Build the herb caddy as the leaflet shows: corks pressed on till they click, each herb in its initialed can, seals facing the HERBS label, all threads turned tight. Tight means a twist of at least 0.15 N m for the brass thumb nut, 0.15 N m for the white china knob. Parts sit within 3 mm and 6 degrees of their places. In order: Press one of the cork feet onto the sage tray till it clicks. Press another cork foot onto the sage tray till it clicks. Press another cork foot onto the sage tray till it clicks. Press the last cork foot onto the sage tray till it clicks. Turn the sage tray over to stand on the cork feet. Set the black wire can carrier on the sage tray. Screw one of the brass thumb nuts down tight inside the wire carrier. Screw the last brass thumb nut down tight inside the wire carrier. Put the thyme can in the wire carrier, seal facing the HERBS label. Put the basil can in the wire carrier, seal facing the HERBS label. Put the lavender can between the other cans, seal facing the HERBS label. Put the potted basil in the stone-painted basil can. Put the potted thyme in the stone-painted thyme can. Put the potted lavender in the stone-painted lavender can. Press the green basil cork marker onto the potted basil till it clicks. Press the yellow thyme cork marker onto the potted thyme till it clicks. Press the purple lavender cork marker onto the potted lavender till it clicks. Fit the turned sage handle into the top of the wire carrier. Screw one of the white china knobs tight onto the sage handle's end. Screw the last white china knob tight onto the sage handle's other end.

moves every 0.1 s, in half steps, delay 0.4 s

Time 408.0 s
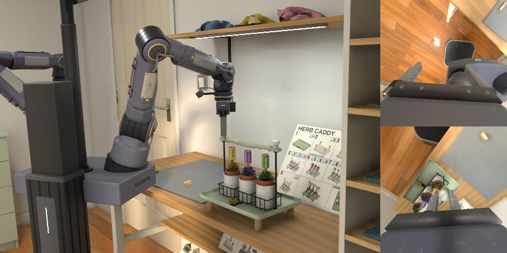C510 R526574626499600500511500599024e469490580 L353560703500600500592500462110e299497648

R500500500500614500500
R500500500500618500500
R500502500500620500500
R500502500500618500500
R500502500500616500500
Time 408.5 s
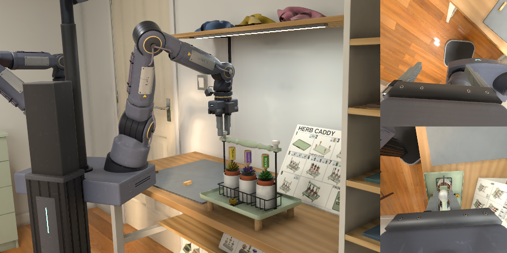C510 R526574626499600500583500556024e466485587 L353560703500600500592500462110e299497648

R500502500500618500500
R500502500500618500500
R500502500500616500500
R500504500500616500500
R500504500500618500500
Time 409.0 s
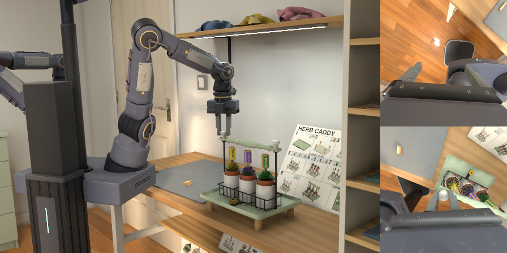C510 R526574626500600501587500450024e463482594 L353560703500600500592500462110e299497648

R500504500500618500500
R500504500500616500500
R500504498500616500500
R500504498500612500500
R500506500500596500500
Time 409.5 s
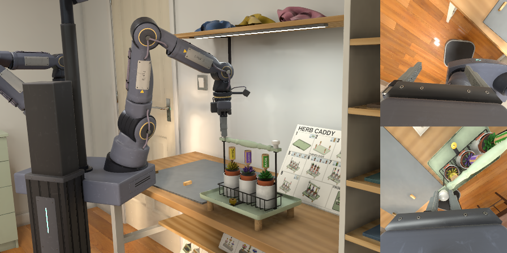C510 R526574626501600500494500400024e462481598 L353560703500600500592500462110e299497648

R500506500500566500500
R500506500500532500500
hold
hold
hold
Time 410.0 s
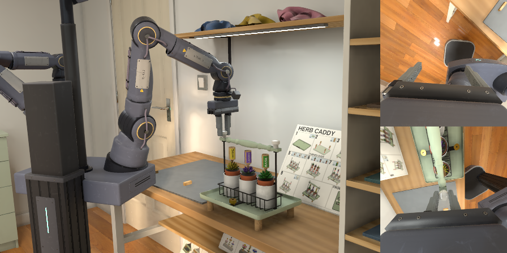C510 R526574626501600500415500448024e461480601 L353560703500600500592500462110e299497648

hold
hold
R500504498500502500511
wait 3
R500504500
hold
R500484500
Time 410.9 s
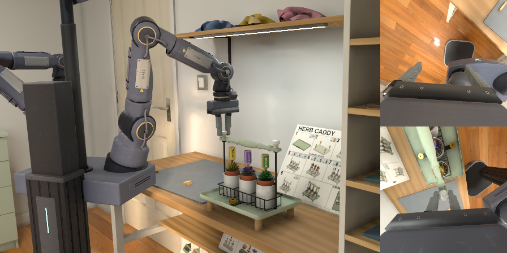C510 R526575626501600500411501455024e461480601 L353560703500600500592500462110e299497648

R500458500500498500500e487502480
R480440499500482500500
R445440497500456500500
R422450494500436500500
R418464495500426502500
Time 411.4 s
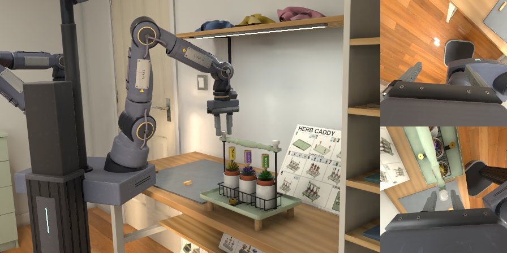C510 R526573626501600500410500455035e461480601 L353560703500600500592500462110e299497648

R418474497498420502500
R423482498498420500500
R420484496500422502500e468548426
R416484495500426502500e474554427
R418488497500438502500e478552437
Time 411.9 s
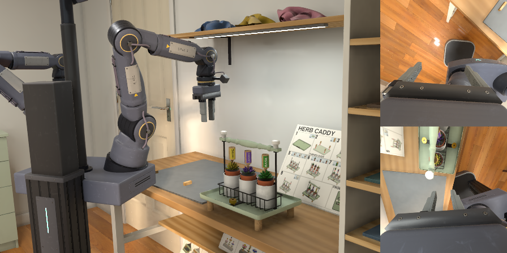C510 R510559625501600500444501417035e447484585 L353560703500600500592500462110e299497648

R429492497498458502500e481544454
R453496499498478502500
R478498501500490502500
R494500501
hold
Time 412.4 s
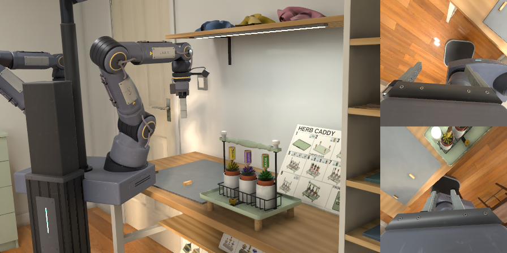C510 R488555624501600501505500400035e437497566 L353560703500600500592500462110e299497648

hold
hold
hold
hold
hold
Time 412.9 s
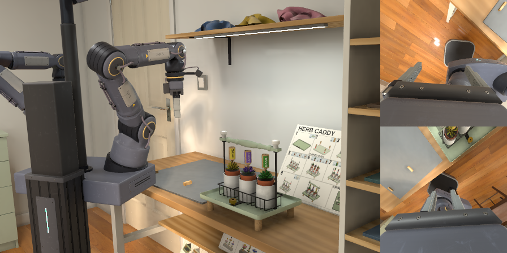C510 R484555624501600500512500401035e436501562 L353560703500600500592500462110e299497648

hold
hold
hold
hold
hold
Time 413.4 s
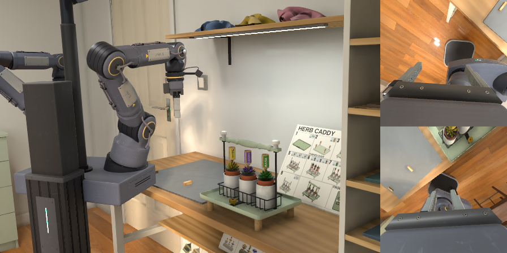C510 R484555624500600500512500401035e436501562 L353560703500600500592500462110e299497648

done
